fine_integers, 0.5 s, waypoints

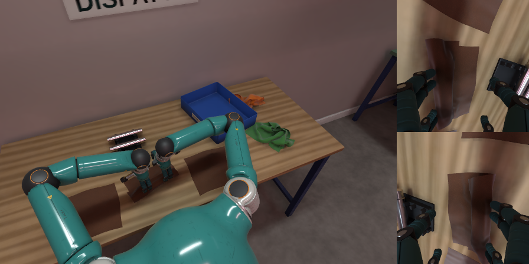R 455 -101 62, 34 3 -94, -94 -8 -34, 100, tips 0 -59 145, 12 58 146, -12 58 147. L 450 0 64, 33 3 -94, 94 8 34, 100, tips 0 59 145, 12 -58 146, -12 -58 146. Base. Camera -181 104 977, 58 -37 -72, -53 -85 1
45530,-10145,6157,-21141,19393,-3414,10035,0,-5943,14512,1151,5779,14637,-1151,5825,14654,44972,-22,6436,19482,21320,3690,9981,0,5899,14525,1152,-5769,14638,-1152,-5815,14642,0,0,0

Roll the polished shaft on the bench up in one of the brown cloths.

46024,-10064,5042,-21154,19392,-3398,10040,0,-5947,14508,1152,5815,14685,-1151,5733,14624,45468,37,5340,19491,21319,3678,9951,0,5881,14592,1152,-5779,14670,-1152,-5774,14705,0,0,0
